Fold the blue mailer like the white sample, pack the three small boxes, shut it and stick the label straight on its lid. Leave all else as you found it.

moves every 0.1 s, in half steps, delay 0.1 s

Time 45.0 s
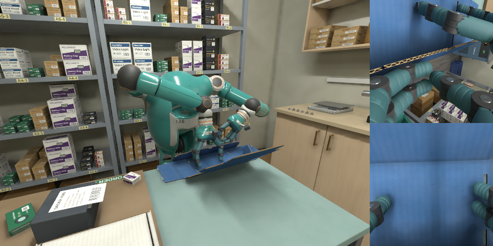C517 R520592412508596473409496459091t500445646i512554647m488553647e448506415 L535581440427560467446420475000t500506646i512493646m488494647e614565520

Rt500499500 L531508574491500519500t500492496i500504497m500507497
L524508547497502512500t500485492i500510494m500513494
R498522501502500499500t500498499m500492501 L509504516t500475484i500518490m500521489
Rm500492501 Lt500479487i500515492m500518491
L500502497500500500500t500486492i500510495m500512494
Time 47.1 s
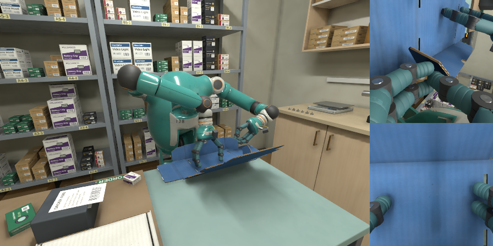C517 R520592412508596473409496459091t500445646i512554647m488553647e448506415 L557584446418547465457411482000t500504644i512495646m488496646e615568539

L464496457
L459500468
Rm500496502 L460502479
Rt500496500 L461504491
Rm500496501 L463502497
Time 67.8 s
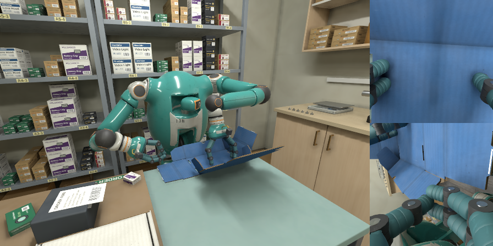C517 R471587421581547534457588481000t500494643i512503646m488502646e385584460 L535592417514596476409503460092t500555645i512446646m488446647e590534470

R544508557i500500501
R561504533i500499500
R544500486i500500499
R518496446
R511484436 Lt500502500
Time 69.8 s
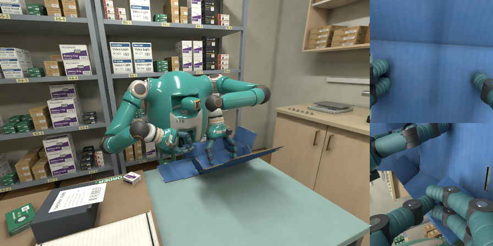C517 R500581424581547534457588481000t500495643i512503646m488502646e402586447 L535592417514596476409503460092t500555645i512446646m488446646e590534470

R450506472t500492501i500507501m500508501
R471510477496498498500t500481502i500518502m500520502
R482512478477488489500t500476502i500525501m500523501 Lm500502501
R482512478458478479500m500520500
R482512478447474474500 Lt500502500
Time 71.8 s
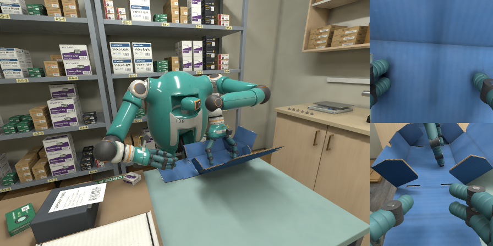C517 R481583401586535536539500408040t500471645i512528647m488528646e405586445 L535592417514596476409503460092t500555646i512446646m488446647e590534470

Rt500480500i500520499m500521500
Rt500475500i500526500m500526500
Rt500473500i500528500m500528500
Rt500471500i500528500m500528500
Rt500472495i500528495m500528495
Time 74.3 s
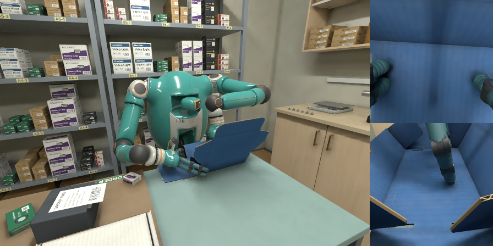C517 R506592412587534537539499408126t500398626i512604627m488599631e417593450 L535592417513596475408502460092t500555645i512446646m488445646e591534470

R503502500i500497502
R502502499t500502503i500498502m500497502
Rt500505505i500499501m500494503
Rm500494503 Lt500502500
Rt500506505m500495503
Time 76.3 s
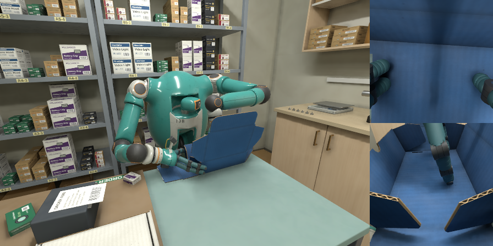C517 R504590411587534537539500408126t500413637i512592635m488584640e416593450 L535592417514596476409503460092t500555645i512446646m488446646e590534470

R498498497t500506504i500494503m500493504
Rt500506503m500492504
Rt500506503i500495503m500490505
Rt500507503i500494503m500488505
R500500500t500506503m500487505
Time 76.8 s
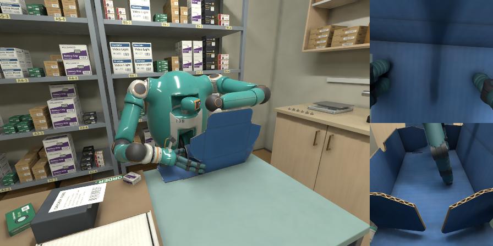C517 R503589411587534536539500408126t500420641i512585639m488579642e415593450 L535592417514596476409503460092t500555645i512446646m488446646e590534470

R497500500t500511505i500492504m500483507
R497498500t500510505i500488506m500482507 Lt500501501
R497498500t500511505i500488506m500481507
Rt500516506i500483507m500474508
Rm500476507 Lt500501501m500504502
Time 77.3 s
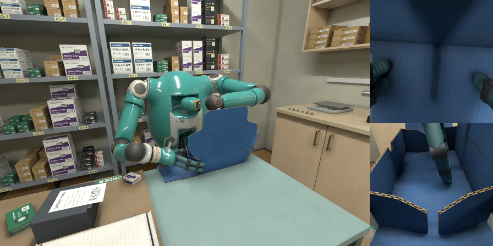C517 R503589411587534536539500408126t500426645i512575644m488574646e415592449 L535592417513596475408502460092t500555646i512446646m488445646e591534470

R501500502t500518506i500484506m500471507
Rt500519506i500484506m500470506
Rt500520506i500483506m500470506 Lt500501500
Rt500521506i500482505m500469506
Rt500522506i500480505m500468506
Rt500523506i500479505m500468506
Rt500524506i500479505m500467505
Rt500525506i500478505m500466505 Lm500505501
Ri500477505m500465505
Rt500527506i500476505 Lm500505500
hold
Rt500528507i500474506m500464505 Lt500501500
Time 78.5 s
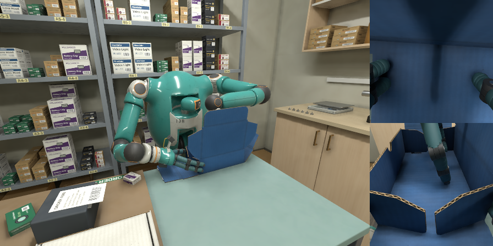C517 R502589410587534536538500408126t500425645i512571647m488570648e415592449 L535592417514596475408503460092t500555646i512446646m488446647e590534470

Rt500529507i500473506m500463505
L503510500
L503488500
L500462510t500501500
L494432533m500499500
L493418549t500493500i500507500m500506500
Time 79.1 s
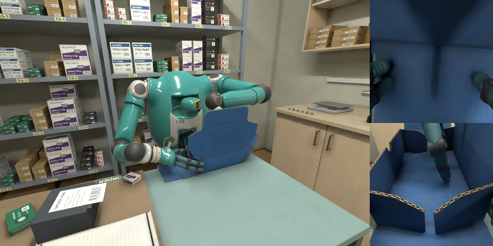C517 R503589410587534536538500408126t500423644i512569648m488569648e415593450 L535589418514596476408503460091t500556646i512446646m488450647e591532470

L499412543t500487500i500512500m500511500
L509408530i500512500e513436511
L522406524t500491500i500512500m500512500e520420520
Ri500473505 L541416522500502507500t500495500i500512500m500512500e540438542
L566438524497504527500t500496500i500512500m500510500e582480584
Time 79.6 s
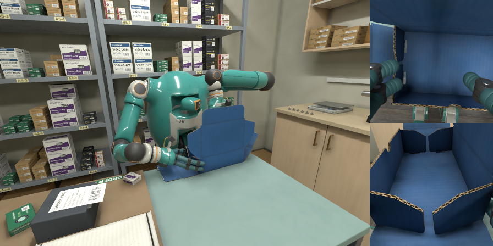C517 R503589411587534536539500408126t500422644i512568648m488568648e415593450 L536564428514596476409503459067t500544646i512458646m488460647e595515473

L589460527496506542500t500494500i500505500m500505500
L600474529495508548500t500489500i500505500m500503500e602538639
L600482527493508549500t500494499i500504499m500506499
L601494521493508549500t500499500i500502500m500501500
L601506514493508549500t500496500i500502500m500503500
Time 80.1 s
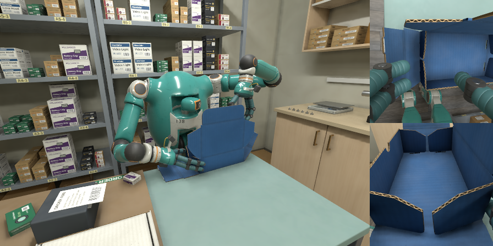C517 R503589411587534536539500408126t500422644i512568648m488568649e415593449 L556552434482594471411472465049t500535646i512468647m488470647e619518505

L602522508493508549500t500486497i500509498m500508498
Rt500531508i500473505m500464504 L598540503492508547500t500499500i500500501m500499500
L586560500492508547500t500501500
L572576498492506547500i500496501
L557588494494506543500
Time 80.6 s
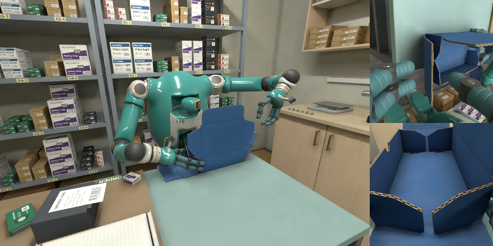C517 R503589411587534536539499408126t500422644i512567648m488567649e415593449 L585559437438571467433430474039t500529645i512472647m488473646e625529530

L540594491494506533500
L516598484497504517500
L500586483
L497546490
L499514498
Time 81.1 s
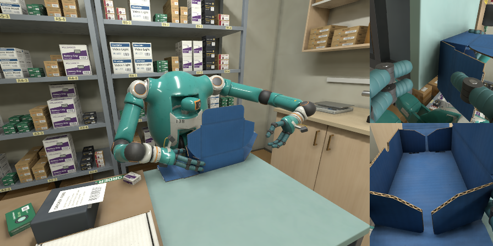C517 R503589411587534536539499408126t500421644i512567649m488567649e415593449 L593583435421552468452415479042t500531645i512471647m488471647e622548526

hold
hold
hold
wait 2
L498500501
hold
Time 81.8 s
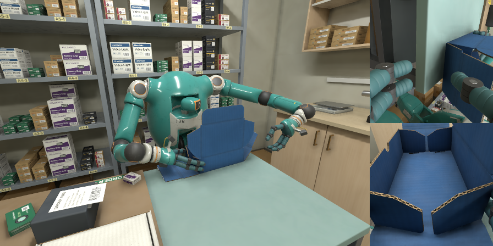C517 R503589411587534536539499408126t500421644i512567649m488567649e415593450 L593585434422553468451415479042t500531645i512471647m488471647e622549525

L500500500
hold
L499500498
L480502500498498501500
L457504501500496500500t500498500i500502500m500503500
L456494497500496500500t500496500i500505500m500504500
L467482492m500504500
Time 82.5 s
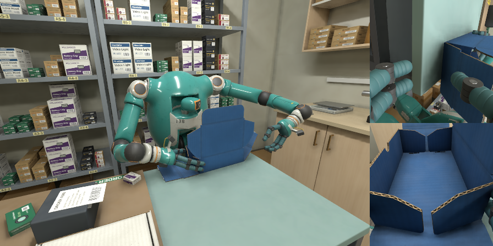C517 R503589411587534536539499408126t500421644i512567649m488567649e415593450 L588585434422553466452415479042t500531645i512471647m488471647e622549527

L460482482490500500500t500499500i500501500m500501500
L441490473479500498500t500493499i500506499m500507499
L435496468469500498500t500499500i500501500m500501500
L437494467462502498500t500494499i500506499m500505499e489530498
L445494471462502498500t500502501i500498500m500498500
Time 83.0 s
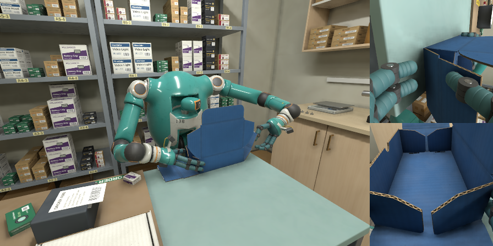C517 R503589411587534536539499408126t500421644i512567649m488567649e415593450 L575582428423548459451413491029t500524645i512477646m488478646e621552527

L451496473464502494500
L459496478469496481500t500504502
L467496484477488465500t500503501
L473496490485484459500t500503501
L477502492490482463500e520426490
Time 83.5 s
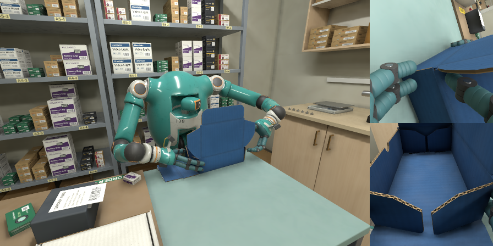C517 R502589411587534536538499408126t500421644i512567649m488567649e415593450 L563580421431545443437424515031t500524645i512475646m488476646e620554527

L481506494494480465500e516430484
L483510497496478466500e506462481
L485512496497478468500t500504501e495508479
L488516497499476468500e487538472
L487520499502468459500t500504501e477552450
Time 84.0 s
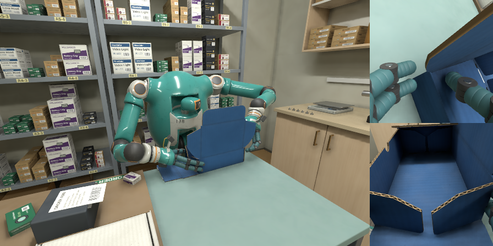C517 R502589411587534536538499407126t500421643i512567649m488567649e415593450 L558580420458558430415448508033t500525645i512475646m488476646e623543524

L486526500504456450500t500500501i500501501e461558418
L485528503506446447500t500496499i500502500m500502500e447532378
Rt500525507i500479504m500472504 L486534505510442446500t500493498i500503499m500504499e429500346
Rt500509504i500492502m500489503 L492530506510442449500t500493498i500503499e415486347
Rt500499500i500501500m500501500 L497524507507450455500t500493499i500503499e413476375
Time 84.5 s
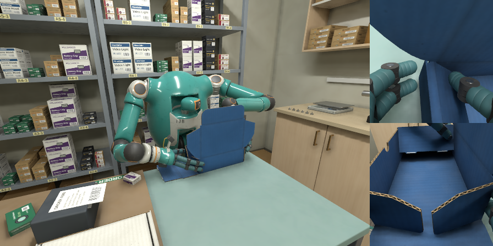C517 R502589411587534535538499407126t500421643i512567649m488567649e415593450 L554584421506567426404483476034t500527645i512476647m488477646e612551498

Rt500499500i500502500m500502500 L507516507500474473500t500494499i500503499m500503499e456466435
L515508504491500494500t500494499i500504499m500504499e509464496
Rt500501500 L518504504491512509500t500494498i500504499m500505499e535474529
L515500504495514511500t500493498i500505499e536484536
L510498503496512508500t500493498i500505499m500504499e530488535
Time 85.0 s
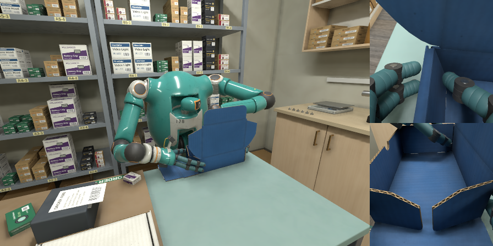C517 R503589411587534536539500408126t500418642i512571648m488570649e415593450 L555589422536562430410502456021t500520644i512481645m488482645e605544486

L504500502496510508500t500493498i500505499m500505499
Lt500493498i500505499m500507499
L500502500501504502500t500492498i500506499m500508498
L500500500500502500500t500492498i500506499m500508498
Lt500491497i500507498m500509497
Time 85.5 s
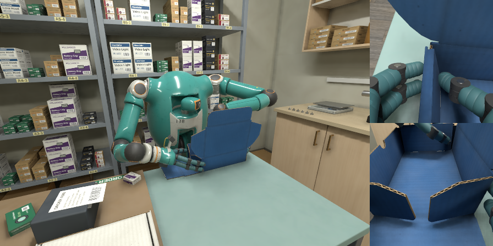C517 R503589411587534537539500408126t500418642i512570648m488569649e415593449 L556589423527562426407496463013t500515643i512485644m488485645e610542491

L500500500t500491497i500508498m500510497
Lt500491497i500508498m500510497
Lt500490496i500508498m500510497
Rt500502501 Lt500489496i500508498m500511497
Lt500494497i500504498m500506498
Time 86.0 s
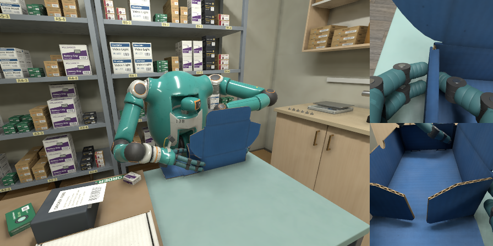C517 R502589411587534537539500408126t500417641i512570648m488569649e415593449 L557589423527562426407497463005t500511643i512489644m488489644e610542492

Rt500502502 Lt500500499i500500499m500500499
Rt500503502 Lt500502500i500498500m500498500
Lt500503500i500497500m500497500
Lt500502500i500497500m500498500
Lm500499499
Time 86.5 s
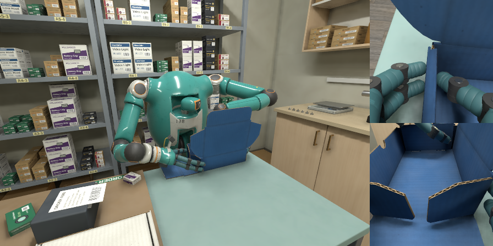C517 R503589411587534537539500408126t500418642i512570648m488569649e415593449 L557589423527561426407497463011t500514643i512486645m488486645e610542492

Lt500500499i500500499
hold
hold
Rt500501500 Li500502499
L500502500503498498500t500498499m500502499
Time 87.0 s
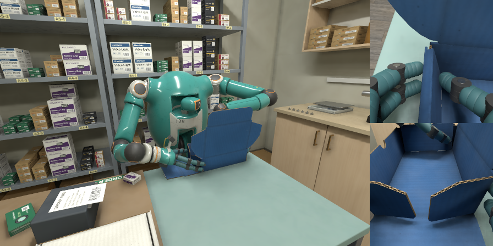C517 R503589411587534537539500408126t500419643i512570648m488569649e415593449 L556589423527561426407496463016t500516643i512484644m488483645e610542492

L496504498509492496500
L493506497513486493500
L490508497513486493500i500502499m500502499
L490506497511490495500t500498500i500503499m500503499e473490465
hold
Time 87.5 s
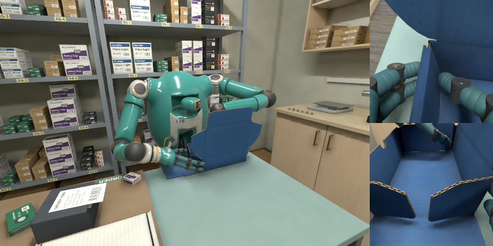C517 R503589411587534537539500408126t500419642i512570648m488569649e415593449 L556589422534565432410502457015t500516642i512484644m488483644e605543486

Rt500501500 Lt500504502i500498501m500499501
Lt500502501i500500501m500501501
Lt500494498i500505499m500506499
Lt500482492i500514495m500515495
Rt500501501 Lt500475487i500521491m500521491
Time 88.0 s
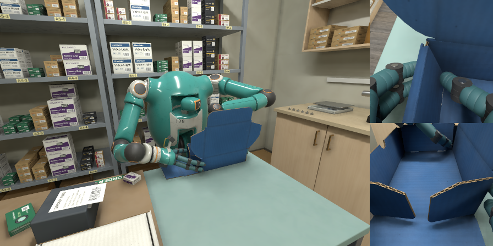C517 R503589411587534537539500408126t500418642i512570648m488569649e415593449 L555590422537567436411505454018t500517644i512482645m488481646e603541483

Lt500479489m500520491
L497500500500500500500t500481490i500518493m500519492
hold
Rt500505503 L500498500498502501500
L503498500496506505500t500481490i500518493m500519492
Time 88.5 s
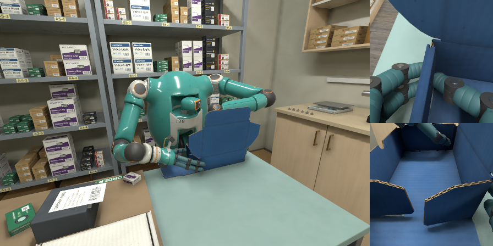C517 R502589411587534537539500408126t500416641i512570648m488569649e415592449 L555590422538567436411506454003t500508641i512489644m488487644e603541483

Rt500505503 L504496502493508507500
L504496502493510507500
Rt500504502 L504496502493512507500t500479488i500518492m500519492
L504496502493512507500
L502496503493506505500
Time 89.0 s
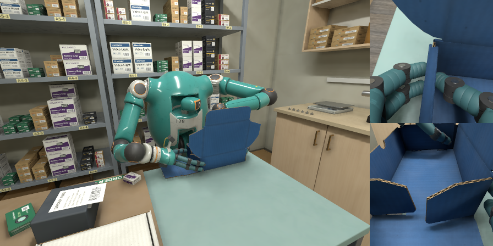C517 R502589411587534537539500408126t500418643i512570648m488569649e415592449 L556589422529565430408499461003t500509642i512490644m488488644e608540489

Rt500501500 L500498503495496496500
Ri500502499m500503499 L500500500497492492500
L500498497496500498500
L502500499497506502500
Rm500501499 L502500503498504504500
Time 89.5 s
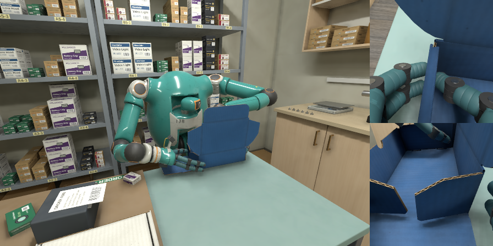C517 R503589411587534537539500408126t500421643i512571648m488570648e415593449 L556589422530562427408498461003t500509642i512490644m488489645e609541490

L501500502
hold
Rt500501500i500502499m500502499
Rt500502501i500503499m500503499
Lt500480489i500515493m500517492
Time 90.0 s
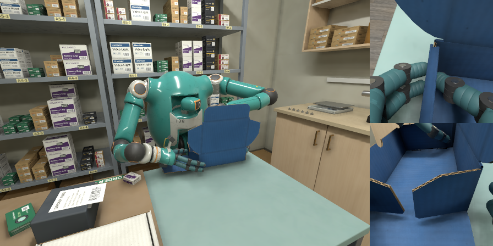C517 R503589411587534536539500408126t500421643i512572647m488572647e415593449 L556589423527562426407496463003t500509642i512490644m488489644e610541491

L498502501495498496500t500485493i500511496m500513495e495482486
L493504500491498494500t500488495i500508497m500510496e483446463
L493504500489498495500t500491496i500506497m500507497e464400440
L496506501488498494500t500493497i500505498m500506498e438370424
Rt500501501 L498506501487496492500m500506498e418378423
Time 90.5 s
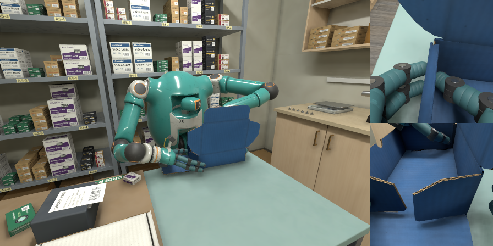C517 R503589411587534537539500408126t500422644i512575646m488574647e415593449 L556589423529557423407497463004t500510643i512489645m488488645e606529484

L504506502487496492500t500495497i500504498m500505498e411410434
L506510501484496492500t500495498m500505499e412448443
L506512501484494492500t500497499i500503499m500503499e425482453
L502506499t500499500i500501500m500501500e457498474
L502510499495498496500t500501500i500499500m500499500
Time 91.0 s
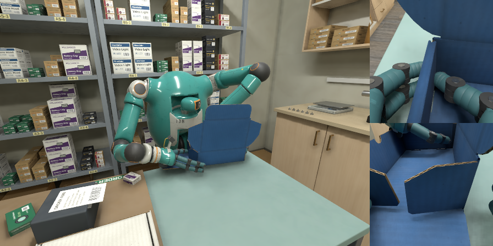C517 R502589411587534537539500408126t500423645i512575646m488574647e415593449 L556589423536545418408499460005t500510643i512488645m488488645e584506467

L503510498496500498500t500502500i500498500m500497500
Lt500504500i500497500m500496500
Rt500500499 Lt500506500i500494500m500494500
Lt500511501i500492500m500493501
Lt500512502i500492501m500494501
